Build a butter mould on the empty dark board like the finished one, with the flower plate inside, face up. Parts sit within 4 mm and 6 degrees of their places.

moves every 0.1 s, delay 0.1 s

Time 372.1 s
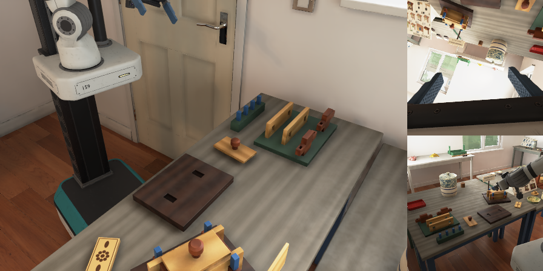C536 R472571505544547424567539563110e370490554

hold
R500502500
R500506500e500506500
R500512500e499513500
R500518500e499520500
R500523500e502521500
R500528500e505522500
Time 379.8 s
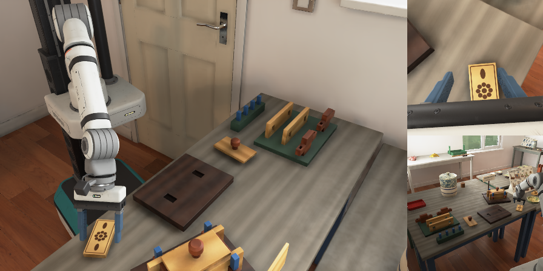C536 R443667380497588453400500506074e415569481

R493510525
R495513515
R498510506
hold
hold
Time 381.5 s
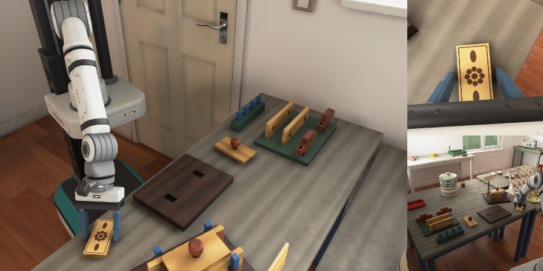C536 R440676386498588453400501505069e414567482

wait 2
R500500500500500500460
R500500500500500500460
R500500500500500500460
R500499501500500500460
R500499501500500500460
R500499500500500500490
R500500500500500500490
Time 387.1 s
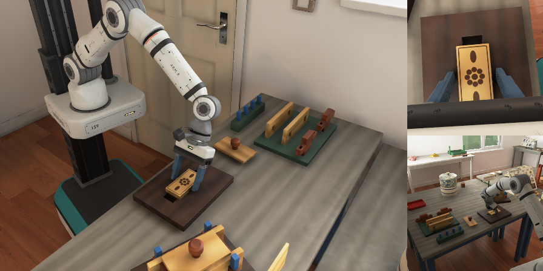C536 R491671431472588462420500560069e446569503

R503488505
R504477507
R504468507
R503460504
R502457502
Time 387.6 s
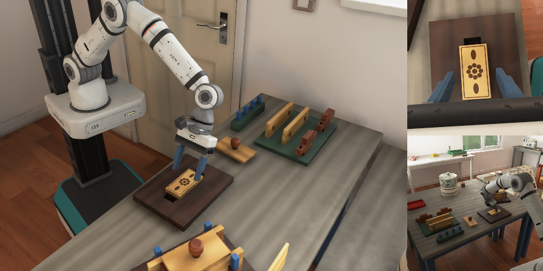C536 R492661433473588462420501560069e444566506

R500462500
R500470500
R500481499
R500489500
R499496500
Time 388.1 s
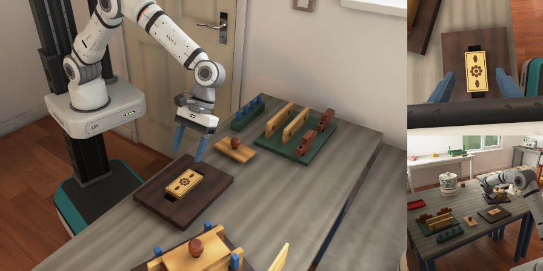C536 R493646433473588462420501560069e440560509

R500498500
hold
hold
hold
B502500503
B508500513
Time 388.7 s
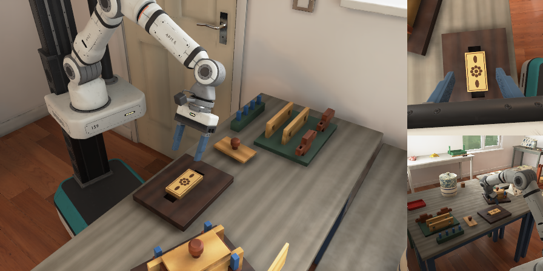C536 R493645433472588462420500560069e440560509

B517500530
R501501500 B526501550
R502500501500499500500 B535503569
R502500502 B542504584
B547507594
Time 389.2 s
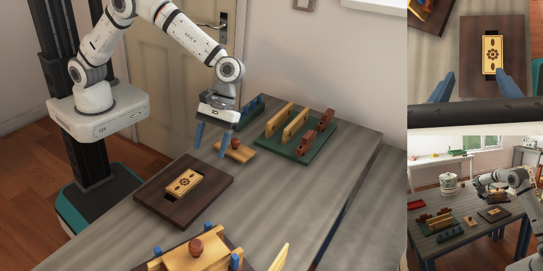C536 R512645438477589459414501550069e450560508

R502501501 B550508598
B550511598
B549514586
B542516574
B535518560
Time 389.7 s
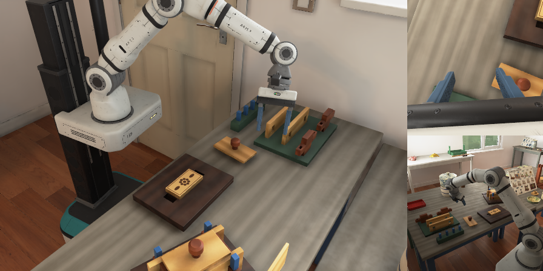C536 R561646465490588454402500522069e479560513

R499499500 B527522539
R499500498 B518524521
R498499498 B509526505
hold
R498499499
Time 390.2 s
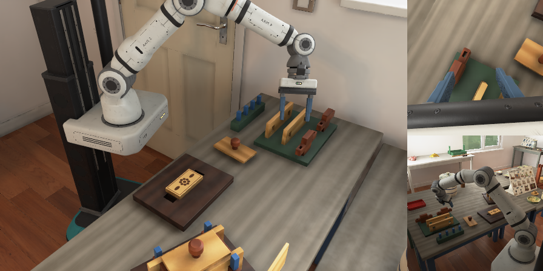C536 R577645478495588453401500511069e493560518

hold
hold
hold
R500498500500496500500 B500500500
R501496500500490500500
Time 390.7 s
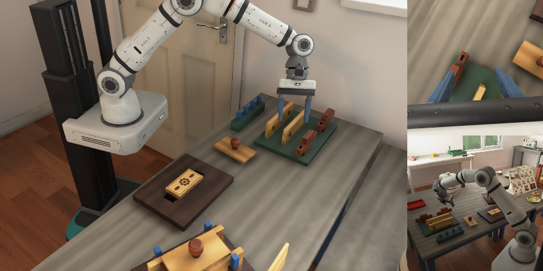C536 R576645477495588454401501511069e492560517

R502493499500481500500
R505492496501473500468
R507493493501468501500
R506490494501467500500
R508493493501466500500
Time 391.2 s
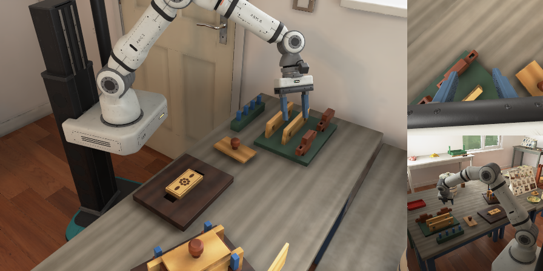C536 R578642476514589456405500470053e486554517

R509496493501466500500
R509497493500465501500
R509498493500465501500
R509501493500465501500
R508503493501466500500
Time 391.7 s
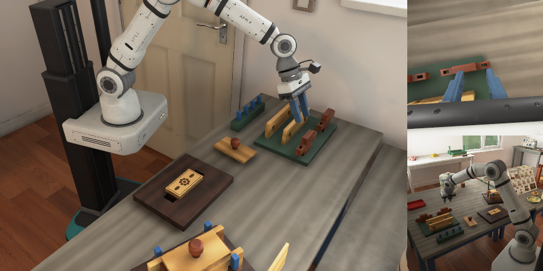C536 R583640473535589472437500422037e480551513

R507505495501465501500
R506506495500465501500
R506507496500465501500
R505507497500465500500
R504509498500465500500
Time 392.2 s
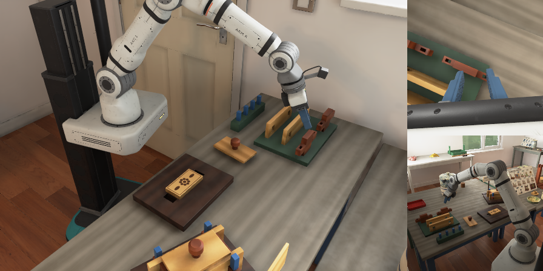C536 R586643470543590497491500400037e480553505

R504510498500465501500
R503510499500465501500
R502510500500465501500
R501510501500466500500
R500510502499468500500
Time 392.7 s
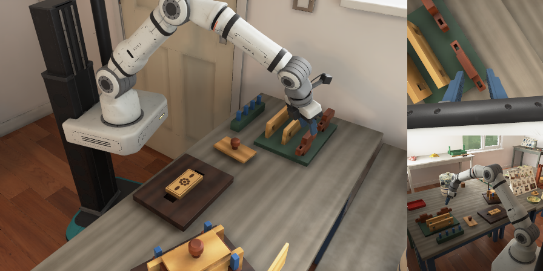C536 R588648470537590521549501413037e487561496

R500509502499472500500
R499507502500478500500
R499504501500486500500
R499503501500492500500
hold
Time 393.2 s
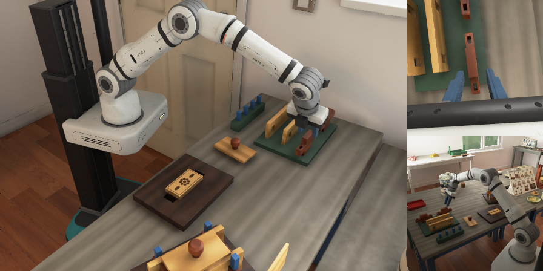C536 R588651470526591533578500438037e493569491

hold
hold
R501500504500499500500
R502503509500498500495
R504511512
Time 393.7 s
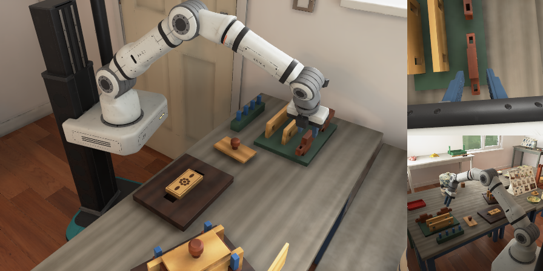C536 R588652471526591534580500440037e493570491

R506520511
R507525510
R507524509
R505517507500500500500
R503511504
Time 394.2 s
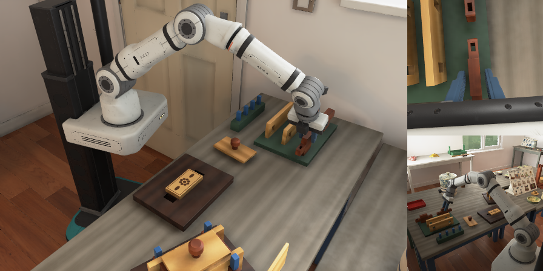C536 R591662477525591534581500441032e497573493

hold
hold
hold
R500500500500500500468
hold
hold
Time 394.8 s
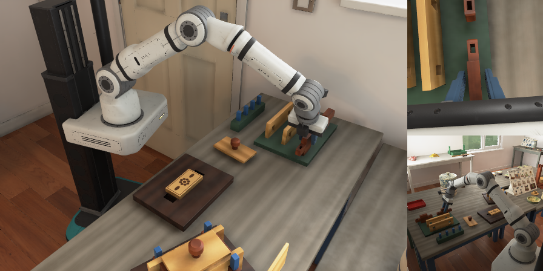C536 R591664477525591534581500441032e498574493

hold
hold
hold
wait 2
R500493500
R499484500500501500500
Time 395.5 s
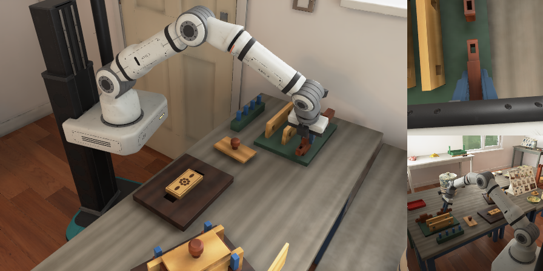C536 R591664477525591534581500441018e498574493

R497470498500506500500
R492460495500511500500
R482457490500515500500
R471462485500516500500
R461470479500517500500
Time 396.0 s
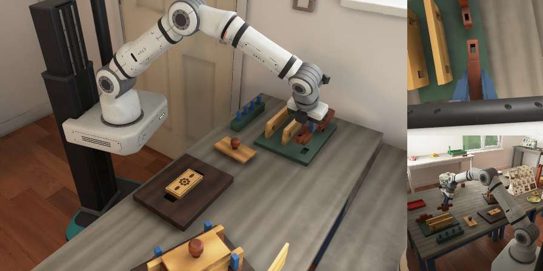C536 R588649475529591531572500431018e491566495

R455478476500518500500
R452485474500519500500
R450491473500519501500
R449495473500518501500
R449498473500518501500
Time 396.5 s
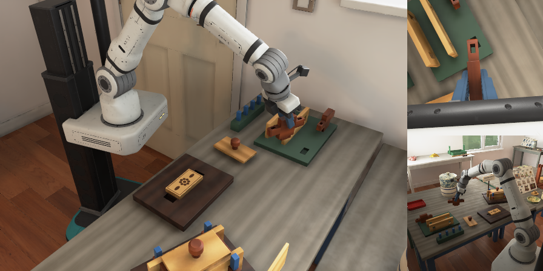C536 R567639463538590520547500412018e472550497

R449499473500519500500
R449500472500519500500
R449501472499518501500
R449501472499518501500
R449501473500519501500
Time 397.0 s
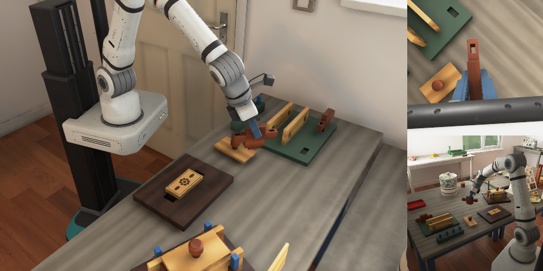C536 R541639449542590508517500401018e455542499

R448501473500519500500
R448501472500519500500
R448502472500519501500
R448503472500518501500
R448505472500518501500
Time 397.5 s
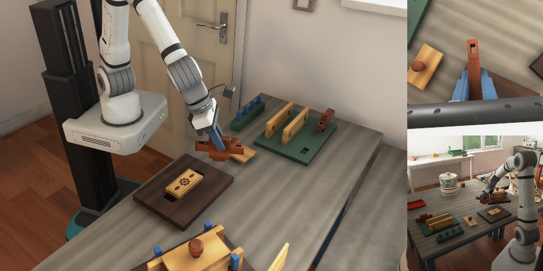C536 R516639434542590494484501401018e443538502

R449508473500519500500
R451511473499519500500
R456517476499517501500
R462520480500515501500
R474522486500512501500
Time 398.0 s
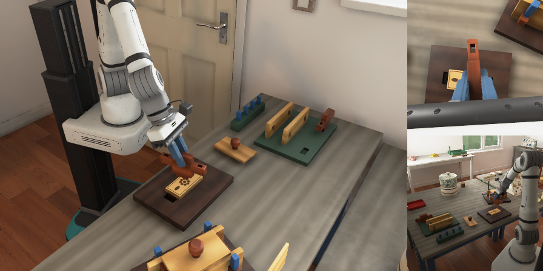C536 R491644421538590481454500411018e436537501

R485520491500509500500
R494514496500506500500
R497509499
R499504500
R500502500500501500500
